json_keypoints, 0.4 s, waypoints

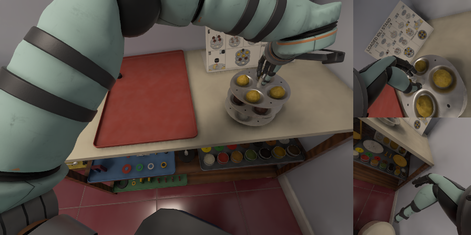R 304 -408 45, -8 7 -99, 100 -1 -8, 81, tips 13 -10 103, 18 89 104, 3 90 105. L 611 -58 162, -1 -1 -100, -98 -22 1, 25, tips 12 -20 105, 20 -58 105, 5 -58 105. Base. Head 22 41. Camera 197 29 474, 51 28 -81, 36 -93 -9
{"right": {"points": [313.3, -417.0, 164.8, 254.0, -407.8, 49.4, 354.3, -409.1, 41.6], "thumb": [12.6, -10.4, 103.3], "index": [17.8, 89.0, 104.3], "middle": [3.4, 89.6, 105.3]}, "left": {"points": [612.0, -57.2, 281.7, 588.9, -63.3, 162.0, 633.0, -53.6, 161.5], "thumb": [12.4, -20.4, 104.5], "index": [20.3, -57.9, 104.9], "middle": [4.9, -58.3, 105.2]}, "base": [0.0, 0.0, 0.000], "head": [0.381, 0.720]}

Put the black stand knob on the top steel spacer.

{"right": {"points": [313.4, -417.1, 164.7, 254.0, -407.9, 49.3, 354.3, -409.2, 41.4]}, "left": {"points": [612.7, -54.5, 305.1, 587.8, -61.0, 185.4, 635.6, -50.5, 184.8], "thumb": [12.4, -17.4, 104.5], "index": [20.3, -60.9, 104.9], "middle": [4.9, -61.3, 105.2]}, "base": [0.2, 0.0, 0.000]}
